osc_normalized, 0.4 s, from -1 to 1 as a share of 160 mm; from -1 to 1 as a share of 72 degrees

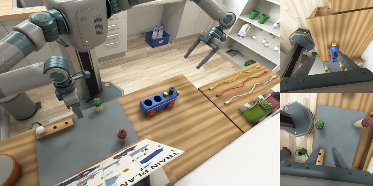R 429 -387 919, 0 0 -100, 91 -41 0, 51. L 710 234 1001, -22 -51 -83, 92 -40 0, 99. Base. Camera 844 -518 1506, -34 54 -77, 79 60 7

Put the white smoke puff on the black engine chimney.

[-0.314, -0.494, -0.060, 0.000, 0.000, 0.000, 0.20, 0.000, -0.002, 0.000, 0.000, 0.000, 0.000, -0.55, 0.000, 0.000, 0.000]
